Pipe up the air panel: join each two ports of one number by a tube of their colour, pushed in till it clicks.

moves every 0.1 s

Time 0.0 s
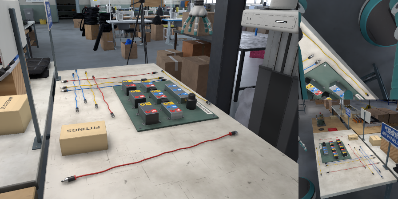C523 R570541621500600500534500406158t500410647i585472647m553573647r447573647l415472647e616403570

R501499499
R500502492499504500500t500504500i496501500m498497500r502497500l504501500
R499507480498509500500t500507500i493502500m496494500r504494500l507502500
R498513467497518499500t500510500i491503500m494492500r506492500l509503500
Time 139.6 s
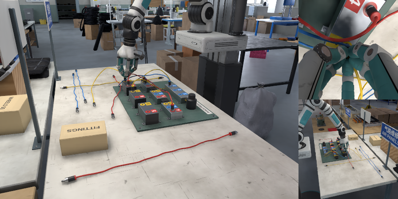C523 R467583536484599501402484511004t500488647i512496647m506507645r494507646l488496648e528442574

Rm491500499
Rm491501499r509496496
Rr509497496
Rm492501500
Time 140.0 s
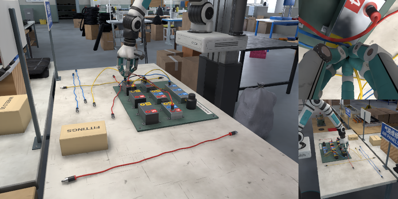C523 R467583536484599501402484511004t500488647i512496647m505507645r493507646l488496648e528442574

R503508503m492502500r509497497
R502503503
R502499502r510497496
R501496501t500500499i500500499m493504500r509499496l501501499
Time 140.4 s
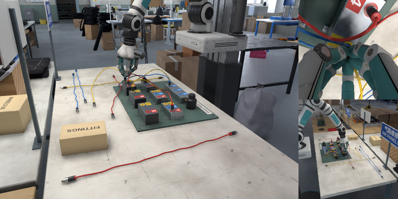C523 R467583536485599502402485511005t500488647i512496647m505508647r493508647l488496648e528442574

R500495501t500496500i503499500m496507500r507502496l497499499
Rt500493499i506498499m499510499r504505495l494498498
Rt500490500i509497500m503514499r501509495l491497499
Rt500489500i511497500m506517499r498512496l489497500
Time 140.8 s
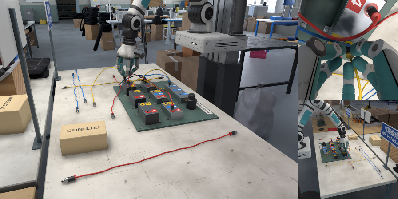C523 R468582536486599502402486511020t500480646i518494646m508515646r492514644l482494646e528442574

Rt500489500i511496500m508520499r495515497l488496500
Rt500489500i511496500m511519498r492517499l488496500
Rt500490500i511496500m511508500r489517500l489496500
Rt500493500i508498500m507500501r490510502
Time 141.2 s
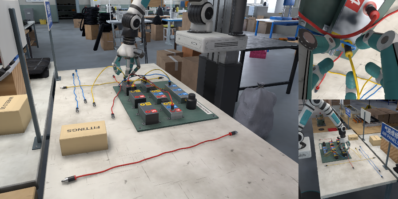C523 R467582536486599502402486511056t500467646i531490646m519533645r483532642l469490646e528442575

Rm503496502r494501504
R501499502r497496504
R501496502m500498501r500495503l499500500
R501492501
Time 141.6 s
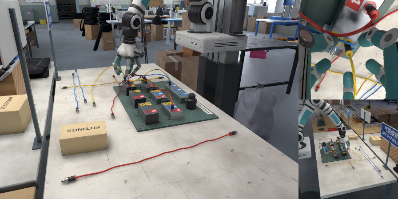C523 R467581536486599502402486511057t500464646i534489646m521530646r478530647l466489646e529441575

R500483500498503499500
R497475498495506498500
R486474490490514496500
R474480479485522492500
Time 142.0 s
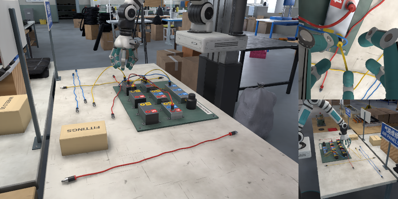C523 R463571532490599492404493529056t500464646i534489646m521529647r479529647l466489646e531439579

R468492474482525489500
R469503475482526488500
R472509477483526487500
R474513478483525485500
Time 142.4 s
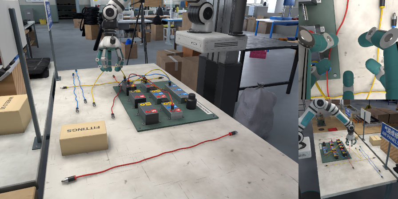C523 R450573519503595469424522562056t500464646i534489646m521529647r479529647l466489646e519447577

R474517479484525483500
R474520480485525482500
R473523478486523481500
R473526477487521481500
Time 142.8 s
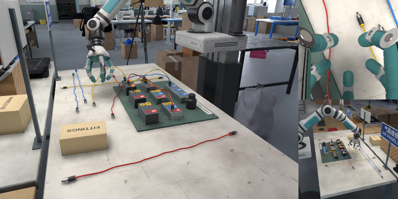C523 R438582508513584447461554575056t500464646i534489646m521529647r479529647l466489646e504463575

R477523480490516484500
R483517486493511489500
R491509493496506495500
hold
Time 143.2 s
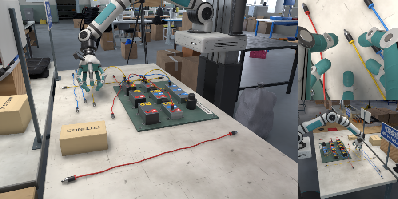C523 R432588502517577438480564574056t500464646i534489646m521529647r479529647l466489646e496478574

hold
hold
R502510490500498500500t500501500i499500500m499499500r501498500l501500500
R504520481500496500500t500504500i496501500m497496500r503496500l504501500
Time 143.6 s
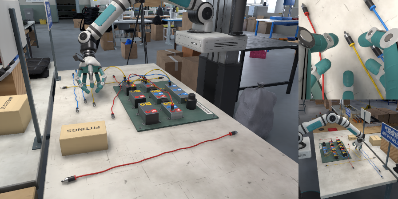C523 R432591499518577438479564574055t500465646i534489646m521529647r479528647l466489646e496480573

R504523482500496500500t500508500i492502500m495493500r503496500l507503500
R503519488t500510500i491503500m497496500r503495500l510503500
R502516494500499500500t500505500i495502500m497496500r503495500l504502500
R501512499t500505500i495502500m497495500r504495500l505501500
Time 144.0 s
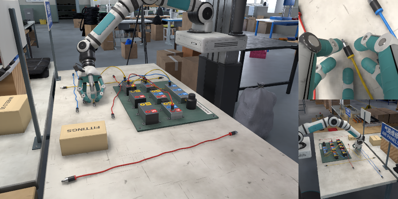C523 R433600494520577439476564573039t500474646i526492647m517523647r483523647l474492646e494489569

R500507502t500506500i494502500m495493500r505493500l506502500
R500503503t500509500i491503500m494492500r506493500l509503500
R500503503t500510500i489503500m493492500r507492500l510504500
R500502503t500510500i489503500m493492500r507492500l511504500
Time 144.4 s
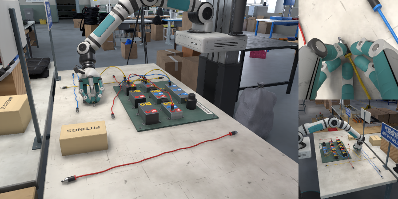C523 R433602495520577439476564573016t500484647i517495647m510513646r490512647l483495647e493491569

R500501503t500505498i492502496m496495497r505495497l507502496
R501501503t500517489i476508483m485481484r515481484l524508483
R501500504t500528479i463512466m476469466r524469466l537512466
R500500503t500532473i459514456m474465455r526465455l541514457
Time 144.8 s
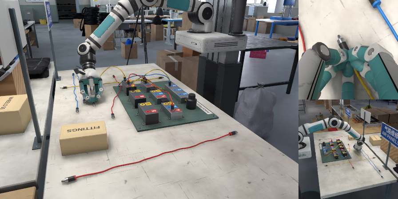C523 R433602496520577439476564573001t500492643i508497643m506507643r494507643l492497642e493491569

R500499502t500497502i502500501m500501501r500501501l497499502
Rt500498501i499500500m498498499r502498499l500500501
Rt500497501i501500501m499500500r501500500l498499501
Rt500503499i495502498m496496497r504496497l504502498
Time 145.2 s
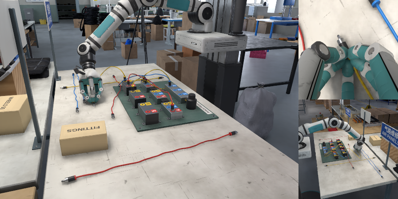C523 R433602496520577439476564573007t500488645i511496645m507509645r493508645l489496645e493491569

R500497501t500504498i493503496m495495496r505494496l506503497
Rt500505497i492503495m494494495r506493495l507503496
Rt500506497i491503495m493492495r506492495l508503496
Rt500506497i490503495m493491494r507491494l509503495
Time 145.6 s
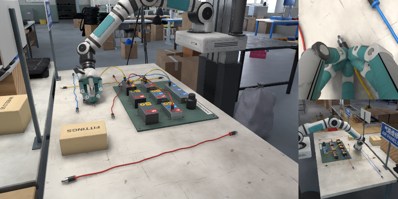C523 R433602496520577439476564573005t500489645i509497645m507508645r494508645l490496644e493491569

Rt500507496i489504494m492491493r508490493l510504494
R501498501t500499502i502500502m501503502r499503502l498500503
R502496501t500502499i497502498m497497498r503497498l502501499
R502494501t500517489i476508482m484480482r515480482l522508483
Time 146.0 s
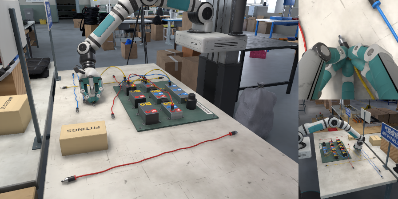C523 R433601496520577439476564573007t500489646i510497646m508509646r493509646l490496645e493490569

R502491501t500501500i499500500m498499500r501499500l501501500
R501487501t500510495i486505492m490488491r509488491l514505492
R501484501t500521485i472509476m482476476r518476475l528509477
R501481502t500499500i501500501m500501500r500501500l498500501
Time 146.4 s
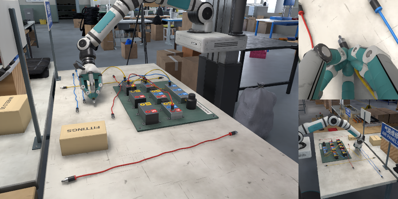C523 R433596496520577439476564573003t500491645i507497645m506507645r495508645l492497644e494487570

R500478502t500503498i496502498m496495497r504495497l504501498
R500484501t500504498i495502497
Rt500507497i492503495m494492495r506492495l508503496
R501499501i491503495m493491494r506491494l509503495
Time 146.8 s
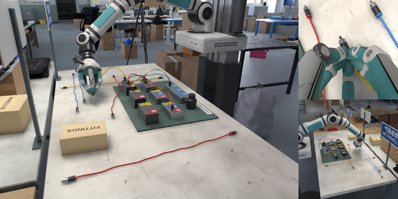C523 R433591496520577439476564573006t500489646i509497646m507509646r494509646l491497646e495483570

Rt500508496i490503494m493490493r507490493l510503494
Rt500500501i501500501m499500500r500500501l499500501
hold
Rt500501500
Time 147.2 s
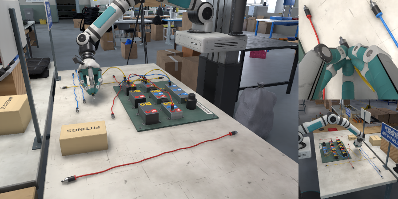C523 R433591496520577439476564573010t500488648i510497647m508510648r492510648l489496647e495483570

R501498501r501499499
Rm497498499
Rr502498498
Rm496497498
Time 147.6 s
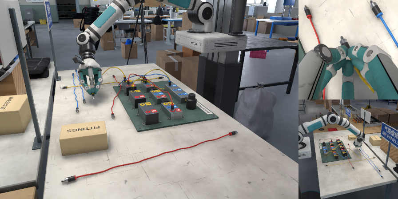C523 R433591496520577439476564573010t500488648i511497647m508510648r492510648l489497647e496483570

Rm496496498r503497498
hold
Rm496496497r504497497
Rr505497497
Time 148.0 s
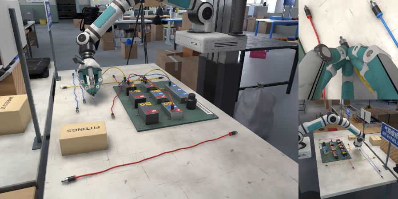C523 R433591496520577439476564573008t500488648i511497647m507510648r492509647l489496647e496483570

hold
R501494502m496496497r505497497
R501482502501499502500r506497497
R501467501503498504500r506496497
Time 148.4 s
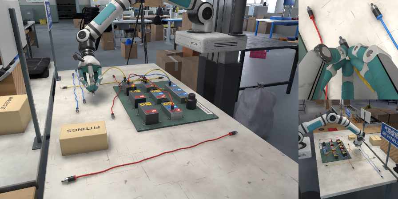C523 R433586496519578440474563574008t500488648i511497647m507510647r492509647l489496647e496480571

R503452500506497506500
R509444498509496508500m496495497r506496497
R524447494511495509500m496495496r507496496
R539458490512494510500m495495496
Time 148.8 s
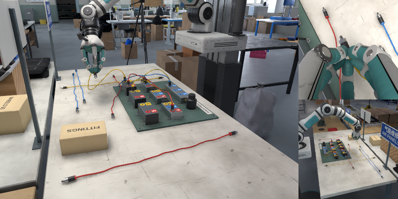C523 R440564494512587453462548579008t500488648i511496647m507509647r493509647l489496647e508462570

R552476486513493510500
R559490484514492510500
R561497483515492511500
R561498483516491511500m494495496r507497496
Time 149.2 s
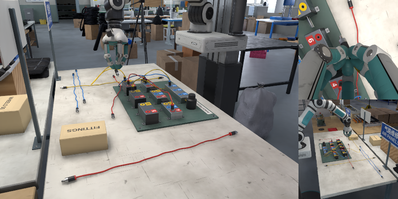C523 R466560488500596474446522581007t500488648i511496647m507509647r493509647l489496647e526447566

R562498483516491509500
R561499483516492509500
R561499483516492509500
R561501483516492507500
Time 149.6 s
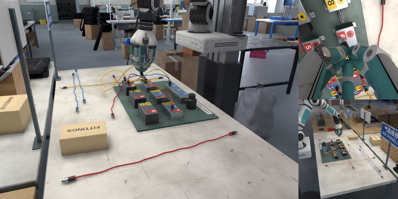C523 R493560480488599497435494576007t500488648i511496647m507509647r493508647l489496647e542443559

R559507484515492506500m494495496
R553517486514493506500m493495496
R539534490512494505500r508497497
R523545494510495503500
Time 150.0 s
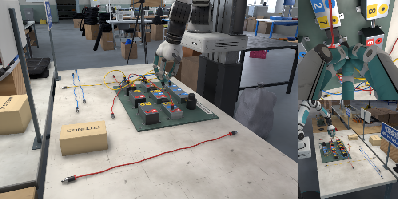C523 R513571475478596515429474565007t500488648i511496647m507509647r493509647l489496647e551450547

R510540498507497502500
R503527501504498501500r508497496
R500512502
hold
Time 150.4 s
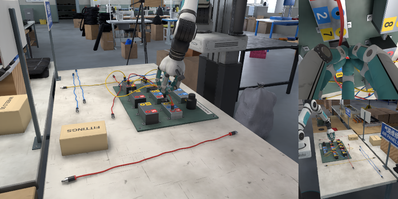C523 R514582475476595520428469562007t500488648i511496647m507509647r494508647l489496647e551458539

Rm492495496
R501499501m492495495
hold
Rm492495495
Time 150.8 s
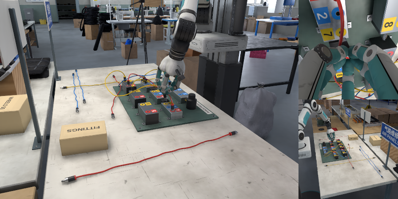C523 R514582475477595520428469562007t500488648i511496647m507509647r494508647l489496647e551458539

hold
hold
Rm491495495r508498496
R500500501
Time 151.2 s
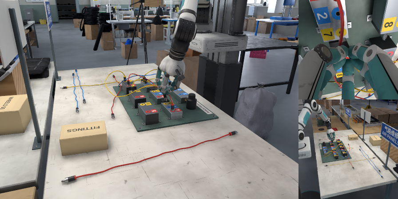C523 R514582475477595520428469562007t500488648i511496647m507509647r494508647l489496647e551458539

R499503501
R499505501
R499504502
R499503504
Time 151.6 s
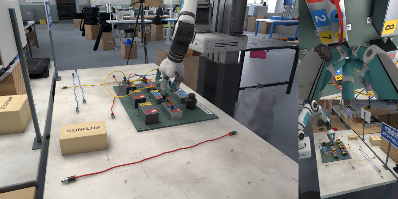C523 R514584475477595520428469562007t500488648i511496647m507509647r493509647l489496647e551459539

R500502505
R500502504
R499502503m491494494r508498495
R500502503
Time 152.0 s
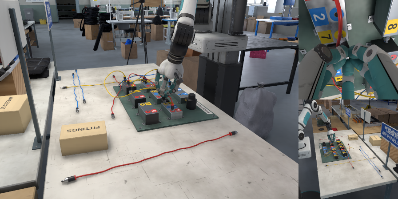C523 R513585476477595520428469562007t500488648i511496647m506509647r493509646l489496647e550459539

R501502502
R502502500
R504500498r509497496
R505499497
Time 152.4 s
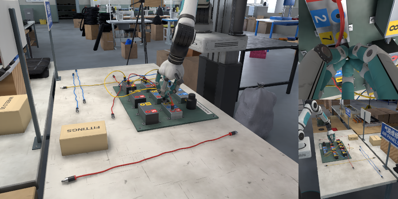C523 R514586476476595520428469562007t500488648i511496647m505509646r493509646l489496647e550460538

R504499498m493494495r510497496
Rr510497497
hold
Rm493494496
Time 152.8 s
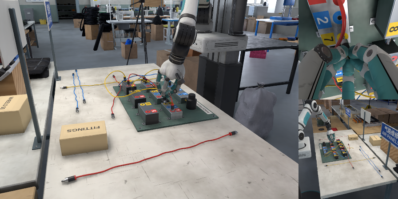C523 R515586475476595520428469562006t500488648i511496647m506509646r494509646l489496647e551460538

hold
Ri499500499r509497496
R501500500498500498500
R502500499497500497500
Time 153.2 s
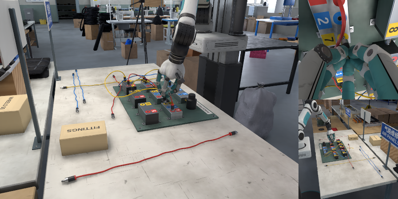C523 R515585475478596519427471562007t500488648i511496647m506509647r494509647l489496647e551459538

R502500499496500496500
R502500499495500495500m493493495
R502501500495500494500
R502501500496500494500
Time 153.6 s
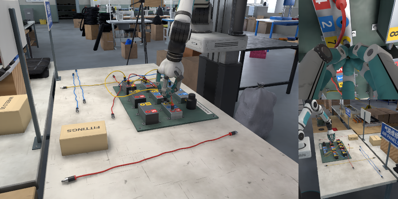C523 R515585474485598512426480564006t500488648i511496647m506508647r494508647l489496647e549458540

R502501499496500495500m493494495
R502502499496500497500r508497496
R502504501498500498500
R502506503
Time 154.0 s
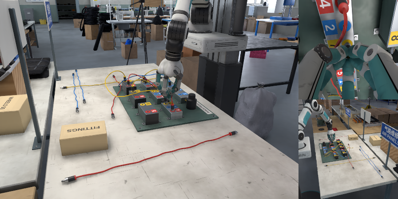C523 R516585473489599509425486564005t500488648i511496647m506507646r495507646l489496647e548457541

R501508503m493495496r508499497
R501509503
R501510504m493496497r507500498
R501512504m493497497
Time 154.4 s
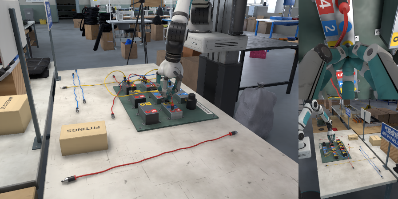C523 R516587474489599508425486564004t500487648i512495647m506507645r495507645l489496647e548457541

R501513504r506501499
R501512503m493498498
R502512504
Rr506501500
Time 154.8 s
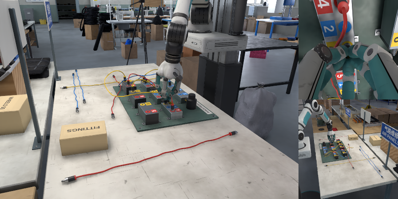C523 R516588474488599508425486565005t500487648i512495647m506507646r495507645l489496647e548458541

Rm493498498r505501500
Rm493499498r505502500
R503510503
R502506502m493499499r504502501
R501501501
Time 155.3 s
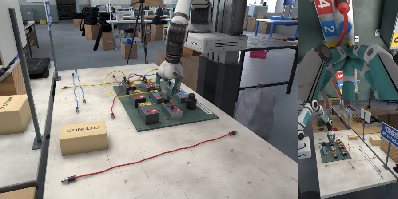C523 R516587474488599509425486564006t500488648i512496647m506508646r495508646l488496647e548458541

R501497501
R501495501t500499499i501500500m495500498r503503500l499500500
R501496501t500496499i504499499m498503497r500506499l496498499
Rt500493499i507498499m500506497r497509498l493497499
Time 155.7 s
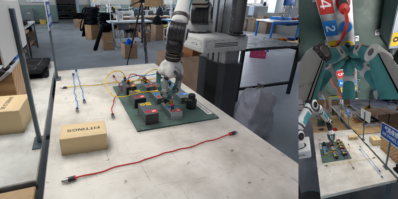C523 R516586473489599509425486564010t500486647i513496647m507510647r494510647l488496647e548457541

Rt500490500i510497500m503510497r494513499l490497500
Rt500488500i511496501m505513498r492516499l489496501
Rt500485500i512496501m509516499r490517499l488496501
Rt500483499i512496500m512517499r491510500l488496500
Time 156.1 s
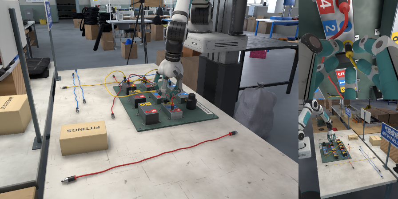C523 R516586473489599509425486564038t500473646i524492647m512522644r486526645l476492647e548457541

Rt500483499i510497500m510510501r493504501l490497500
Rt500488499m506503503
Rm502498503r498499501
R500499501
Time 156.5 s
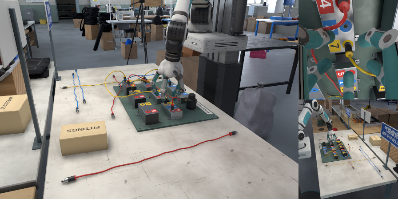C523 R516586473489599509425486564062t500457645i533489647m522531646r479530646l467489647e548457541

Rt500500501
Rt500502501
Rt500504501
Rt500505501
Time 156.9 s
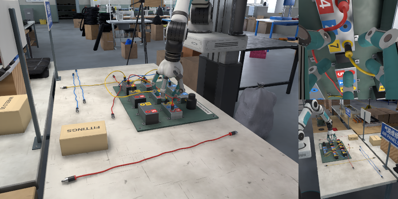C523 R516586473489599509425486564059t500459646i534489647m521529647r479529646l466489647e548457541

Rt500505501
hold
Rt500503500
R501498501
R501495501
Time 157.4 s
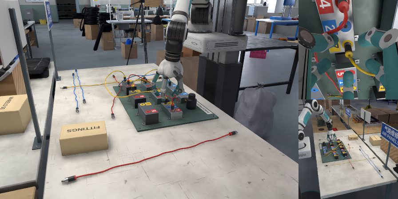C523 R516586473489599509425486564056t500465647i534489647m521529647r479529646l466489647e548457541

R501487501
R500471502
R500459502t500499500
R501457502
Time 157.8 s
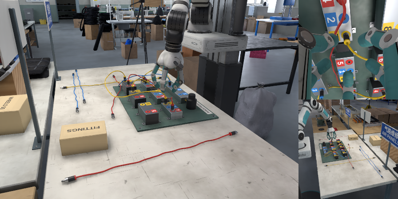C523 R516575473489599508425486564056t500465647i534489647m521529647r479529646l466489647e550451546

R501465501
R501481501
hold
hold
